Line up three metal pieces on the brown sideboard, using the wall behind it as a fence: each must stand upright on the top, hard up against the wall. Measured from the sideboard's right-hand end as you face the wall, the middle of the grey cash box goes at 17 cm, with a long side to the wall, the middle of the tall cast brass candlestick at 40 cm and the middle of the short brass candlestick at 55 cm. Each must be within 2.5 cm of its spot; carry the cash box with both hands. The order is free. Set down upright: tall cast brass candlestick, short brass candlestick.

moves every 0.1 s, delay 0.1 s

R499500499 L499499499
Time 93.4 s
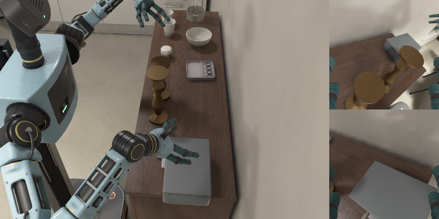C547 R514691397563557553550522416112t519434631i519566631m481566631r481434631e429686316 L489671541550545426435463434112t519566631i519434631m481434631r481566631e404689556

L498504497502498500500
L498512495505496501500
L496521491509493501500
L496530488513491502500
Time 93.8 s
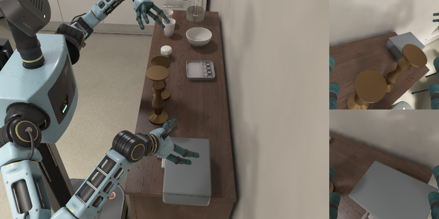C547 R514691397563557553550522416112t519434631i519566631m481566631r481434631e429686316 L489674541552548429438465430112t519566631i519434631m481434631r481566631e403690555

L495535485516489502500
L495538484517488503500
L495539484517488503500
L495539484516488503500
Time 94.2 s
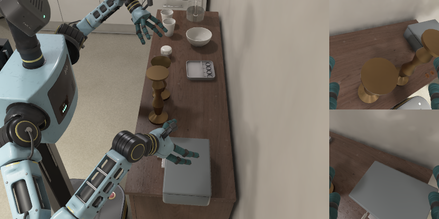C547 R514691397563557553550522416112t519434631i519566631m481566631r481434631e429686316 L488687536559561447449477417112t519566631i519434631m481434631r481566631e396696551

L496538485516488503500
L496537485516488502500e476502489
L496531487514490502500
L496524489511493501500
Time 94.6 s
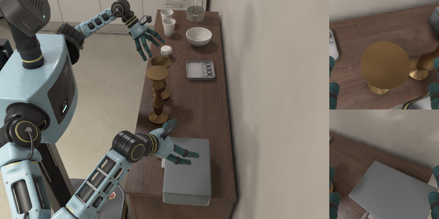C547 R514691397563557553550522416112t519434631i519566631m481566631r481434631e429686316 L488701531563571469463493407112t519566631i519434631m481434631r481566631e388699546

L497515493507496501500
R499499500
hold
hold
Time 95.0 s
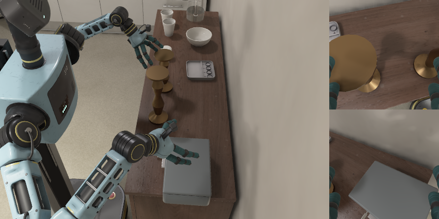C547 R514691397563557553550522416112t519434631i519566631m481566631r481434631e429686316 L487706529564574479468501405112t519566631i519434631m481434631r481566631e383699544

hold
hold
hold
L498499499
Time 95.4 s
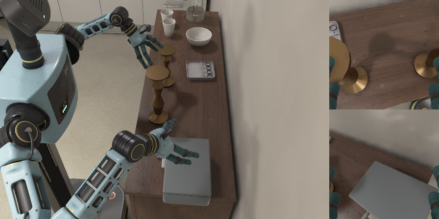C547 R514691397563557553550522416112t519434631i519566631m481566631r481434631e429686316 L487706529563574478467500405112t519566631i519434631m481434631r481566631e384699544

hold
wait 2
L501499511500496500500
L504499523500491500500
L508499538500486500500
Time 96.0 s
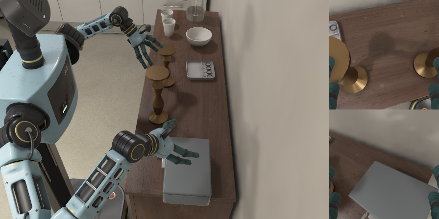C547 R514691397563557553550522416112t519434631i519566631m481566631r481434631e429686316 L487706530564574479468500405112t519566631i519434631m481434631r481566631e383699544

L511500546500484500500
L514504545500484500500
L516508537500486500500
L517514523501491499500
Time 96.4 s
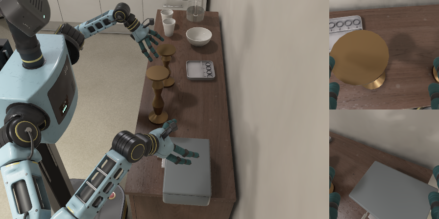C547 R514691397563557553550522416112t519434631i519566631m481566631r481434631e429686316 L491706545566575490485499401112t519566631i519434631m481434631r481566631e386698546

L518520511501495499500
L518523503
L518524500
L517523499
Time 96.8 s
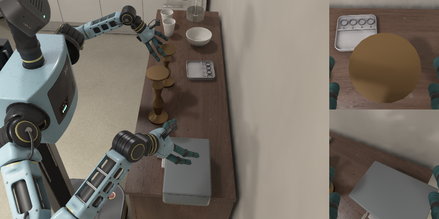C547 R514691397563557553550522416112t519434631i519566631m481566631r481434631e429686316 L497713551567574495493500400112t519566631i519434631m481434631r481566631e389698547

L515519498
L509512498
hold
L500501499
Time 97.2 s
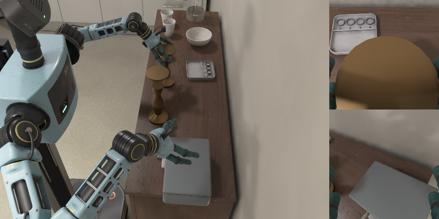C547 R514691397563557553550522416112t519434631i519566631m481566631r481434631e429686316 L503720551567574496494500400112t519566631i519434631m481434631r481566631e392697549

hold
hold
Lt500494500i500506500m500506500r500494500
Lt500488500i500512500m500512500r500488500
Lt500488500i500512500m500512500r500488500
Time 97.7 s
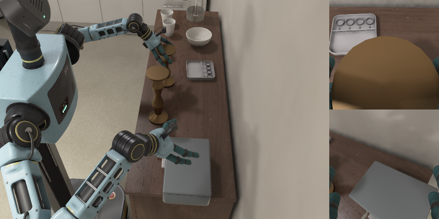C547 R514691397563557553550522416112t519434631i519566631m481566631r481434631e429686316 L503721551567574496494500400112t519565631i519435631m481435631r481565631e392698549

Lt500489500i500511500m500511500r500489500
Lt500502500i500511500m500511500r500489500
Li500511500m500511500r500489500
Li500511500m500511500r500489500
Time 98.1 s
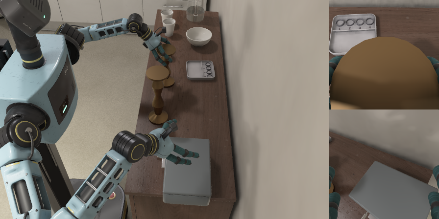C547 R514691397563557553550522416112t519434631i519566631m481566631r481434631e429686316 L503721550567574496494500400088t519553631i519449631m481449631r481551631e392698549

Li500497500m500511500r500489500
Lm500511500r500489500
Lm500511500r500489500
Lm500512500r500488500
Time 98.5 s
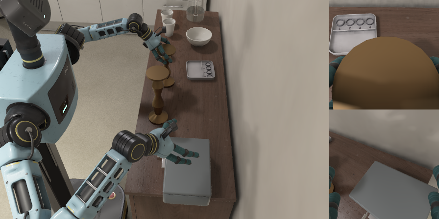C547 R514691397563557553550522416112t519434631i519566631m481566631r481434631e429686316 L503721551567574496494500400091t519558631i519451631m481462631r481538631e392698549

Lm500512500r500488500
Lm500513500r500500499
Lt500494501i500509501m500509498r500490498
Lt500480502i500530499m500527490r500471491
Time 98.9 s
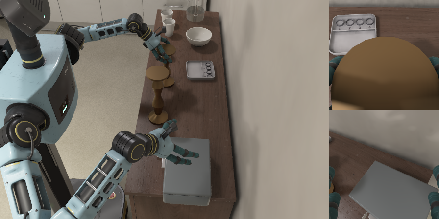C547 R514691397563557553550522416112t519434631i519566631m481566631r481434631e429686316 L503720551567574496494500400093t519558631i519449631m481470632r481532632e392698549

Lt500467500i500547491m500541479r500456480
L499498499t500467499i500548488m500545475r500452476
L501489497i500546488m500545474r500453475
L506480493t500471499
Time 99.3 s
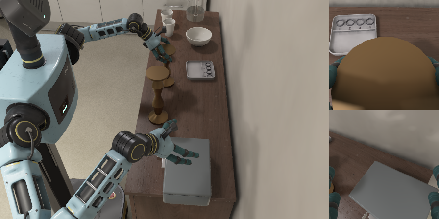C547 R514691397563557553550522416112t519434631i519566631m481566631r481434631e429686316 L503720551567574496494500400077t519550632i519456632m481473631r481531631e392697549

L520478482
L532483470r500453476
L542491461500500499500
L546495459
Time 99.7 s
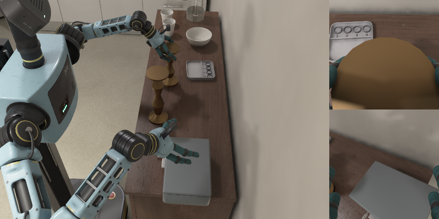C547 R514691398563557553550522416112t519434631i519566631m481566631r481434631e429686316 L510716546567574496494500400076t519549632i519457631m481473631r481530631e399694553

L540497466e545452518
L533497474
L527497481e540414510
L526496488500500498500e546391496
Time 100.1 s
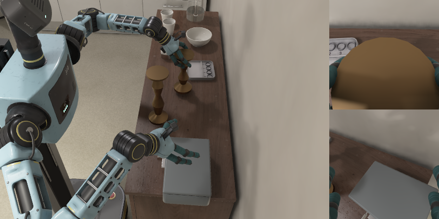C547 R514691398563557553550522416112t519434631i519566631m481566631r481434631e429686316 L525716533567574496494500400076t519549632i519457631m481473631r481530631e415678560

L535497490e558396478
L548498485
L558500480
L559500482
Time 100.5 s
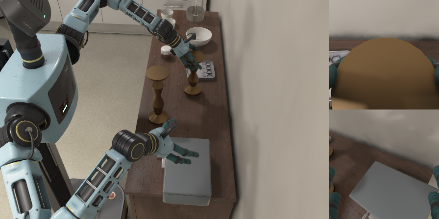C547 R514691398563557553550522416112t519434631i519566631m481566631r481434631e429686316 L538716530568574497495500400076t519549632i519457631m481473631r481530631e434644555

L550499488500501498500
L537496493
L520495497
L508495498
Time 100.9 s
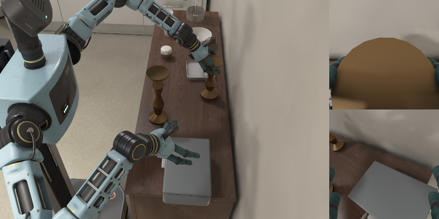C547 R514691397563557553550522416112t519434631i519566631m481566631r481434631e429686316 L557717526568573496494500400076t519549632i519457631m481473631r481530631e453640543

hold
L499496499
hold
L499497499
